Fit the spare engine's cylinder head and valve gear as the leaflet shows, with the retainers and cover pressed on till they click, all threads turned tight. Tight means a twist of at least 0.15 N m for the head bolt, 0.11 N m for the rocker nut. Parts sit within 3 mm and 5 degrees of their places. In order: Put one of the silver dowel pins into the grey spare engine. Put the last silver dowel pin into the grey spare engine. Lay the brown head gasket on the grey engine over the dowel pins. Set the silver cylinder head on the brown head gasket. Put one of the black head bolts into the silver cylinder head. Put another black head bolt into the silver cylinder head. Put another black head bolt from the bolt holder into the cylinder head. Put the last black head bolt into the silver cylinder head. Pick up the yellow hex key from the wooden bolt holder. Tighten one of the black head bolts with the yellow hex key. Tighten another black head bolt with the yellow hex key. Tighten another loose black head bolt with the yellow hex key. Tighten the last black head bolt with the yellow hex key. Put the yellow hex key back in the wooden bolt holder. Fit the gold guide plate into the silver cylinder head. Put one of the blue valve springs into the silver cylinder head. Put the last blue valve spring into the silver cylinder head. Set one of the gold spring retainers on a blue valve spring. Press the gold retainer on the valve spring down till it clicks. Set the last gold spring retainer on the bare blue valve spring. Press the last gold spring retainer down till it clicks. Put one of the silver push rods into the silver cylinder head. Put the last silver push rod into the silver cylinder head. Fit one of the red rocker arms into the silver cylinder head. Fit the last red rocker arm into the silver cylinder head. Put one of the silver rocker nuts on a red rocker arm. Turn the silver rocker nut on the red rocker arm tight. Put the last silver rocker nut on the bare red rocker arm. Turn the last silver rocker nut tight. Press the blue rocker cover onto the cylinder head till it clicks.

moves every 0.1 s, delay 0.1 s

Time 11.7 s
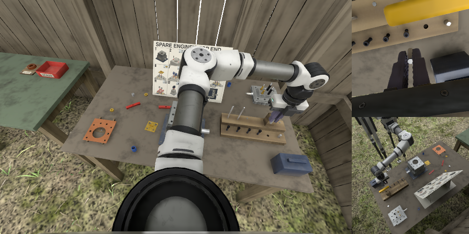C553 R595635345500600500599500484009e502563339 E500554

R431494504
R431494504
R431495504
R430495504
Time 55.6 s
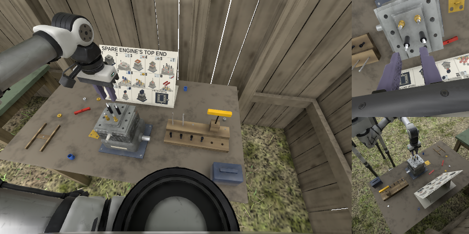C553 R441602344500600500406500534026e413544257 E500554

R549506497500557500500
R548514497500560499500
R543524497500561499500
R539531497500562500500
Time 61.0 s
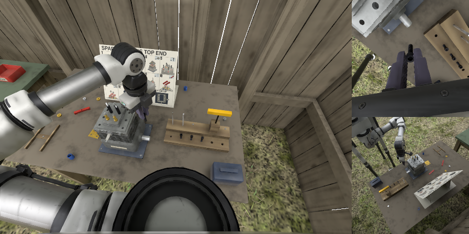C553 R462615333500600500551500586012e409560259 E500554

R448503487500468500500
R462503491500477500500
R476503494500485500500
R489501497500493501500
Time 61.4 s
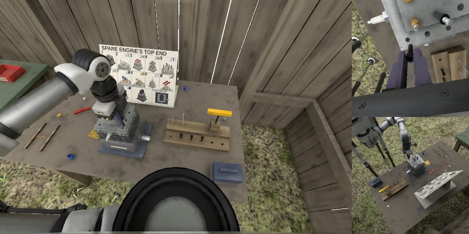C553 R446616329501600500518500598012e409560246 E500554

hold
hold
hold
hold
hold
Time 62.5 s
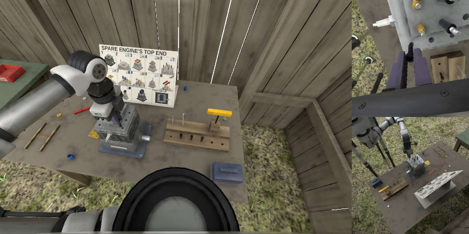C553 R445617328500600500516500599012e409560245 E500554

R501510502
R500511501
R500513500
R500515500
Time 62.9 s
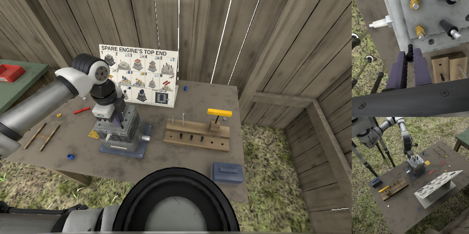C553 R446621329501600498516501599012e409562247 E500554

R500515500
R500513500
R500511500
R500509500
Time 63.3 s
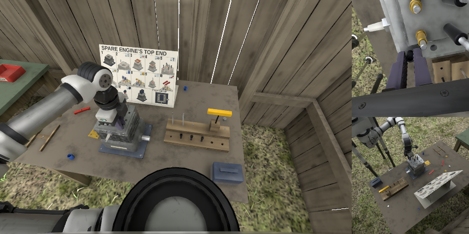C553 R446627329501600498516501599012e408565247 E500554

hold
hold
R500503501500500500510
R500503501500500500508
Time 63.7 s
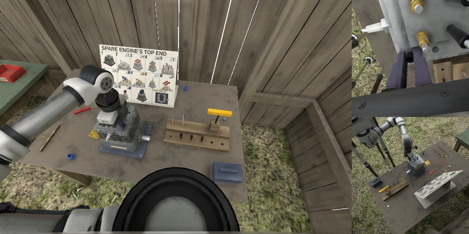C553 R446628329501600498516502599012e408565247 E500554

hold
hold
R499500500
R499494500
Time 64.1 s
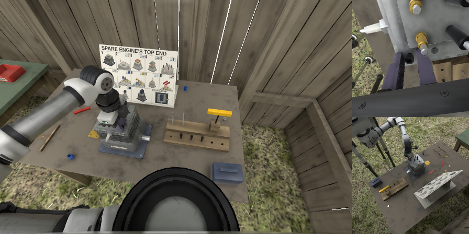C553 R446628329501600498516501599020e408565247 E500554

R500486500500500500506
R500475499500504500500
R501470499500509500500
R506477501500514500500
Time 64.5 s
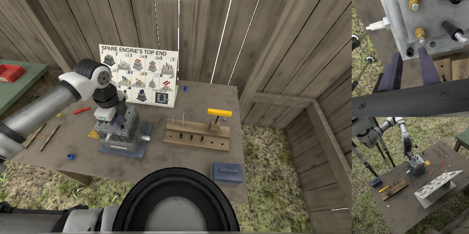C553 R446620329501600498522501598026e409561247 E500554

R514490503500518500500
R527506505500525500500
R539517507501532500500
R549527508501538500500
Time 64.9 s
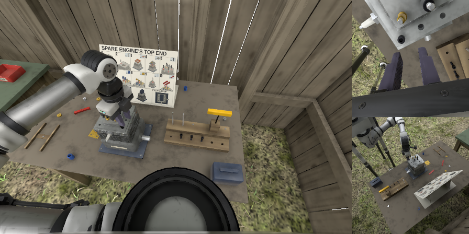C553 R455620331500600499552501585026e409562254 E500554

R555533510500540500500
R558537510500540500500e506523552
R558537510501540499500
R557537510501540499500
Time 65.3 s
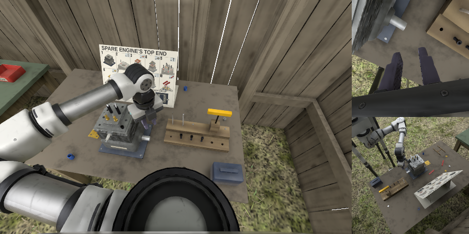C553 R478634334500600499589500545026e411571273 E500554

R556536510500539500500
R551533509500535500500
R543528507501530499500
R531519505501522499500
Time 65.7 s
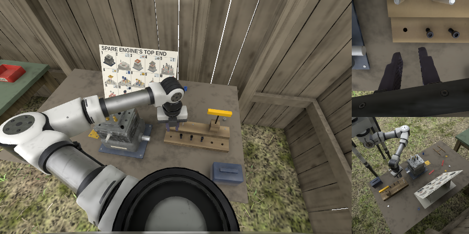C553 R498648338500600499600500497026e419577294 E500554

R519512503500514499500
R509506502500506500500
R503502501
hold
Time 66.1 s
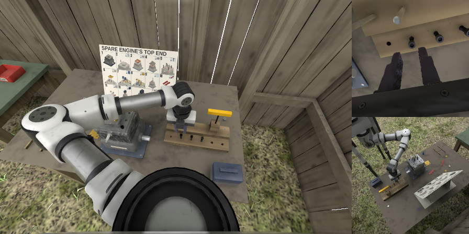C553 R503651339500600500599500484026e423579299 E500554

hold
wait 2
R501505500e500505500
R502511500e501509501
R502519500e501512501
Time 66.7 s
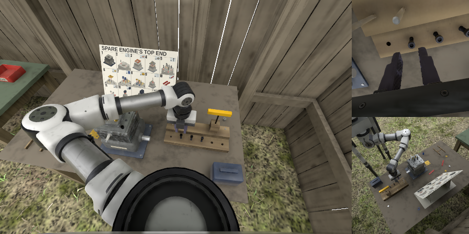C553 R504652339500600500599500484026e423581299 E500554

R501525500e502515501
R501523500e503512502
R501516500e501507501
R500507501e500503500
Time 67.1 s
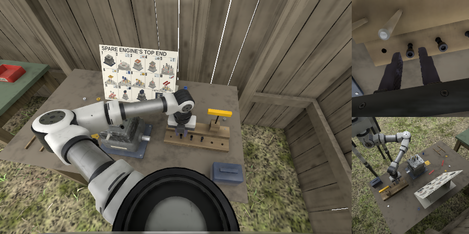C553 R504661339500600500599500484026e424585300 E500554

hold
hold
R500500500500500500494
hold
hold
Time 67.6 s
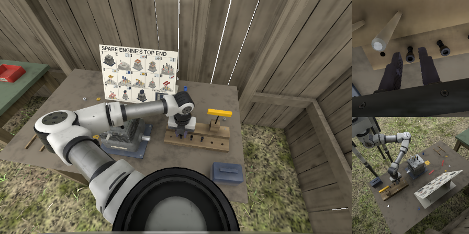C553 R504662339500600500599500484026e424586300 E500554

hold
R500500500500500500494
hold
R500500500500500500495
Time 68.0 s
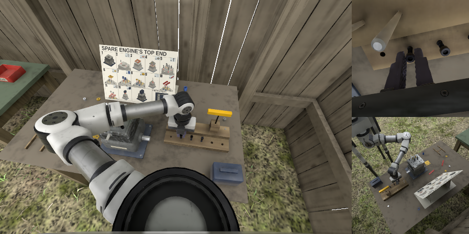C553 R504662339500600500599500484014e424586300 E500554

hold
hold
hold
R500493500500500500496
R499485500
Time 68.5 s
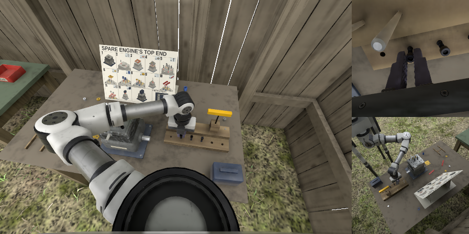C553 R504662339500600500599500484012e424586300 E500554

R496475502500498500500
R491469505500494500500
R482460512500488500500
R472454518500482500500e489479484
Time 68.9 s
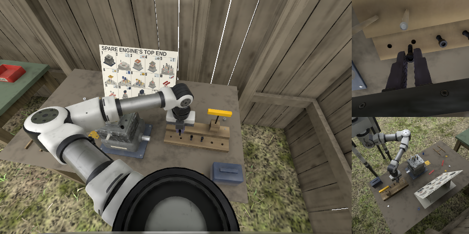C553 R501649341500600500600500492012e422579298 E500554

R465449523500477500500
R462448524500475500500
R461447525500474500500
R460448523500474500500
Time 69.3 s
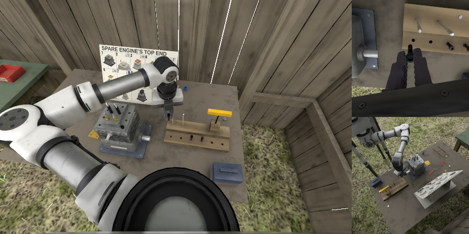C553 R486628351500600500597500525012e418569290 E500554

R456451521500473500500
R452454518500472500500
R446460513500471500500
R441466507500471500500
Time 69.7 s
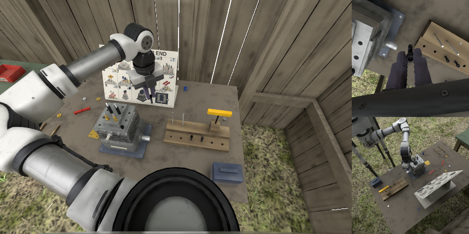C553 R467610358501600500580500560012e416559283 E500554

R436478499500471500500
R433488492500472500500
R433500487499472500500
R436510486499472501500
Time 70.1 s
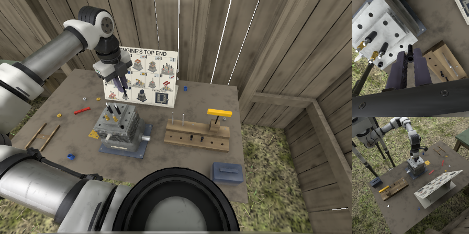C553 R441604356501600500550499586012e412557270 E500554

R449522488500473501500
R465531491500476501500
R482529495500483500500
R494522499500490500500
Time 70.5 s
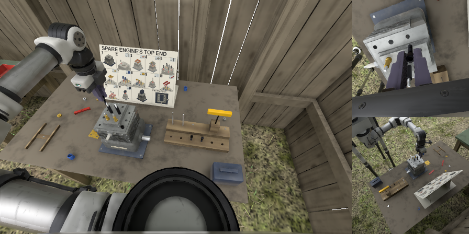C553 R425614351501600500520500598012e410561262 E500554

R500511500500495500500
hold
hold
R500504500
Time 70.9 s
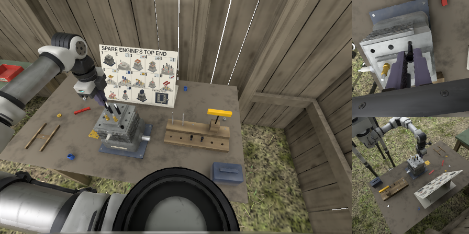C553 R425617351501600500515500599012e409562262 E500554

R499509500
R499511500
R499511500
R500513500
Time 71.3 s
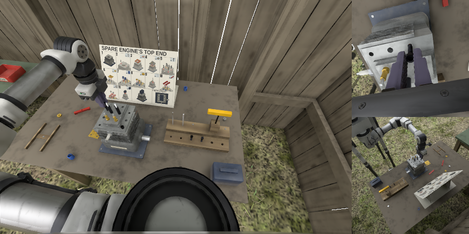C553 R425621351501600500516500599012e409564262 E500554

R500515500
R500515501
R500513500
R500511500
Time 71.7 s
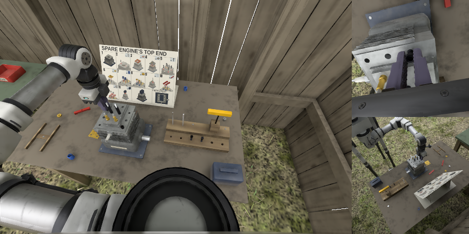C553 R425626352501600500516500599012e409567262 E500554

R500509500
R500505500500500500504
hold
hold
hold
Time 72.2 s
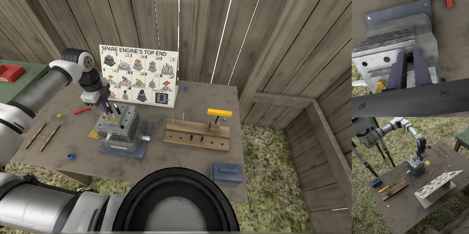C553 R425628352501600500516500599012e409568262 E500554

hold
hold
R500504501500500500510
R500504501500500500508
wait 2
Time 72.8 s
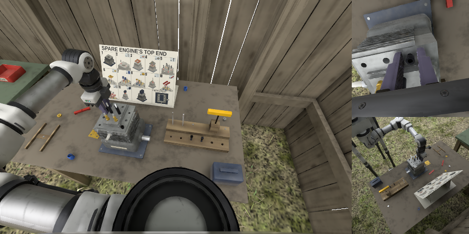C553 R425629352501600500516500599022e409568262 E500554

R500497500
R500490500
R500478500500503500500
R500465500500509500500
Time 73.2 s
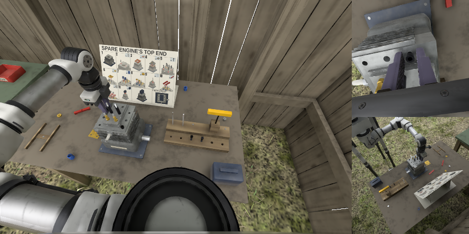C553 R425625352501600500517500599020e409566262 E500554

R501452499500519500506
R502441500500529500500
R508435498500538500500
R518436497500545500500e507471503
